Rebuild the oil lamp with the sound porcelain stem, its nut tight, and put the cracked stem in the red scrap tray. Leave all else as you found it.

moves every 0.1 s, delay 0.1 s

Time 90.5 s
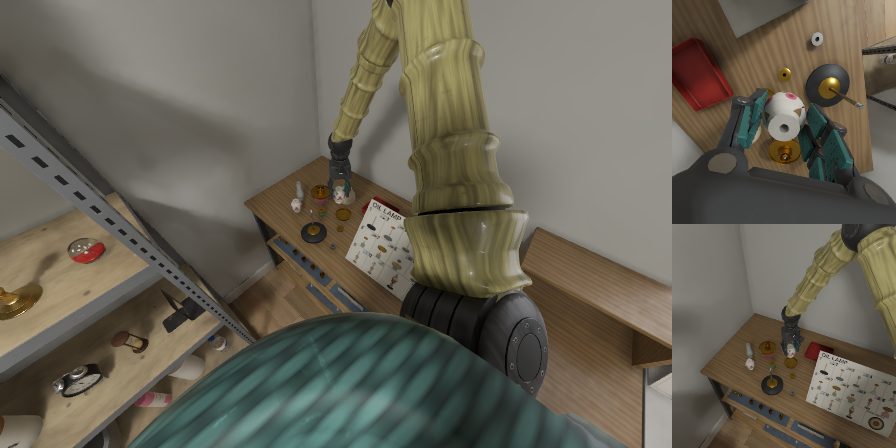C550 R510660434500600500402500482053e539500378 E461550

R549519519e536521512
R548519519e537522511
R547519518
R547520518
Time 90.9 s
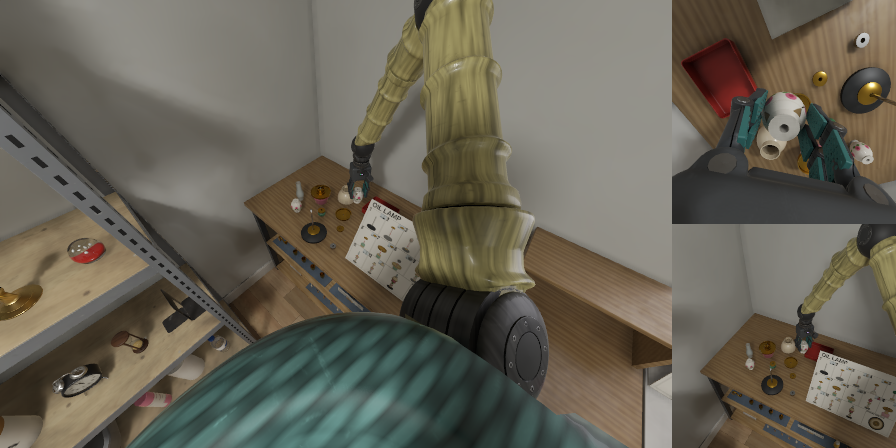C550 R530668442499600500402499482053e555510383 E461550

R547521518
R545523518
R543525517
R536525513
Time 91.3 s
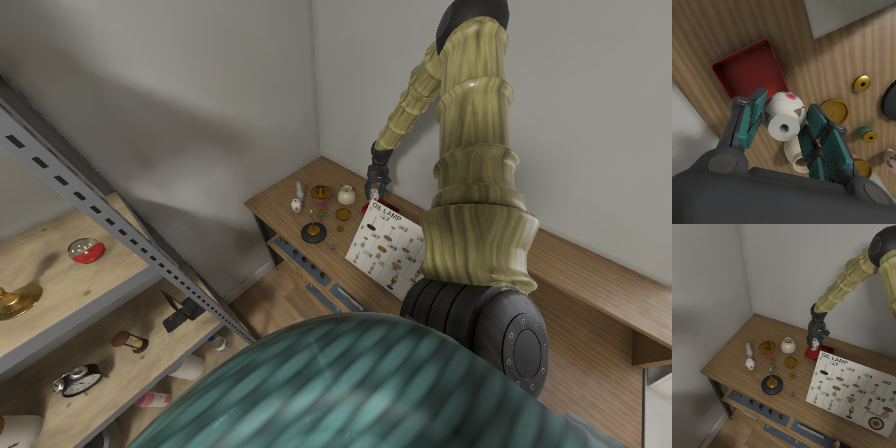C550 R551679451500600500402499482053e568523386 E461550

R527524510
R514519505
R503514500
R498506498
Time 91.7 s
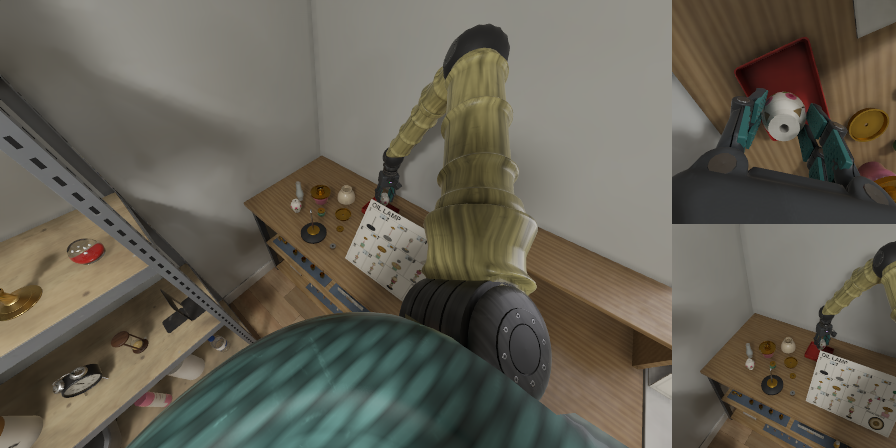C550 R560689454499600500402499482053e571531388 E461550

hold
hold
hold
hold
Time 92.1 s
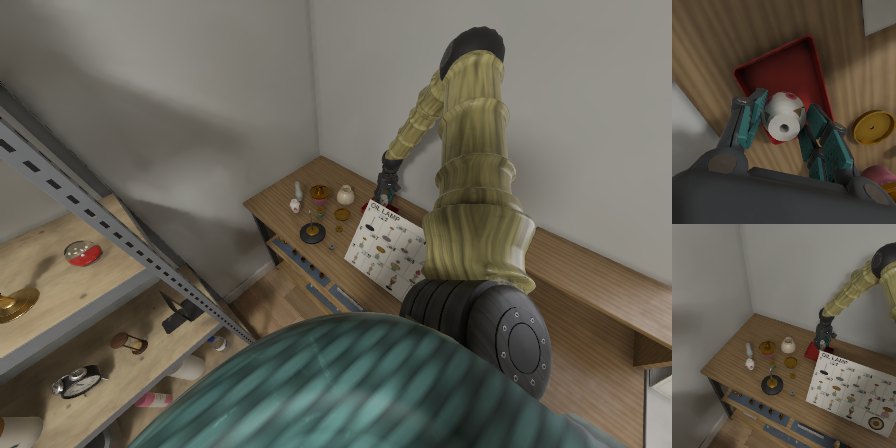C550 R558690452499600500402499482053e568530386 E461550

hold
R497499498
R497499498
hold
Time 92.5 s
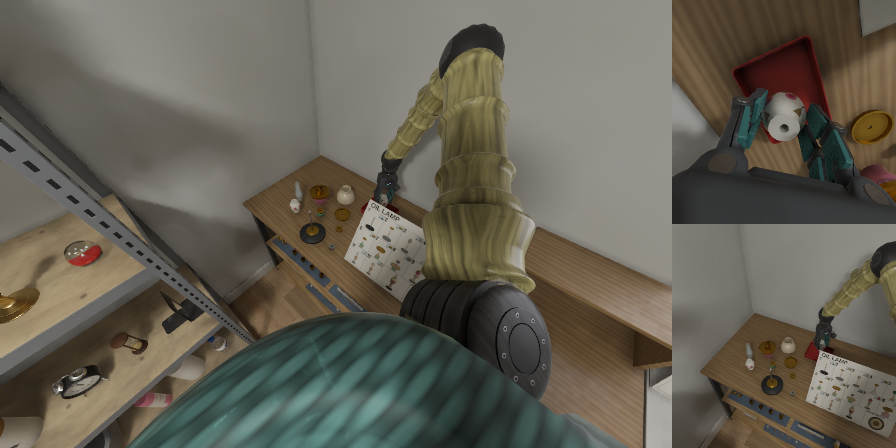C550 R557690452500600500402500482053e568530387 E461550

hold
hold
hold
R502510501
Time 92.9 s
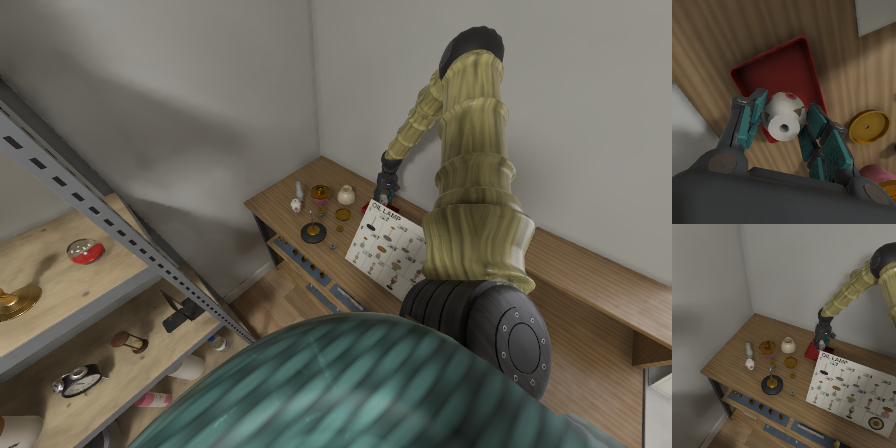C550 R560689454500600500402500482053e572531389 E461550

R502519501
R501523500
R499519500e501517504
R498512498e501513503
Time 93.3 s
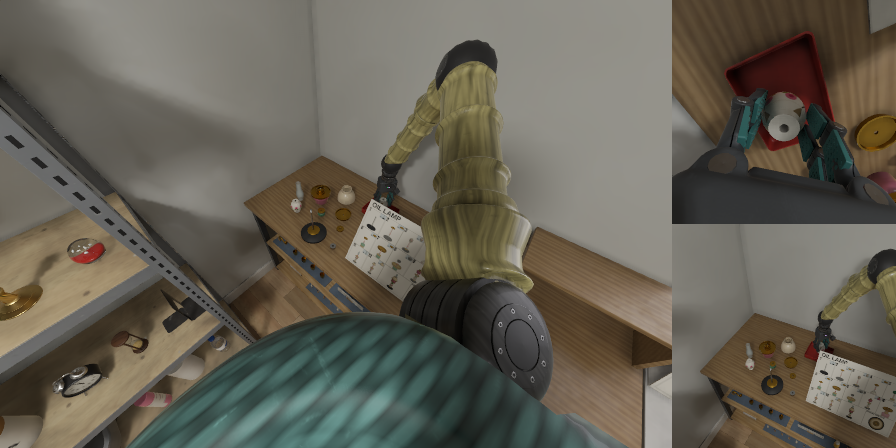C550 R559698454500600500402500482053e571539390 E461550

R499506497e501508502
R498502498e501505501
R498503498e502507501
Re503508501
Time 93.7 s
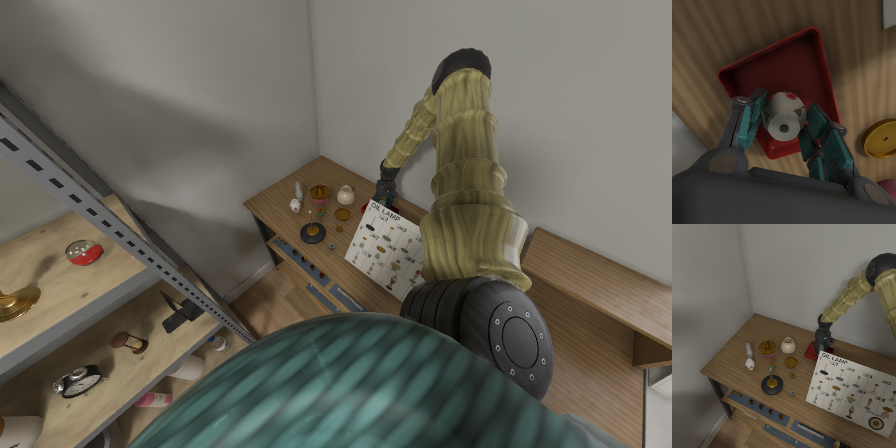C550 R558700453500600500402500482053e568540390 E461550

hold
hold
R501504499500500500504
hold
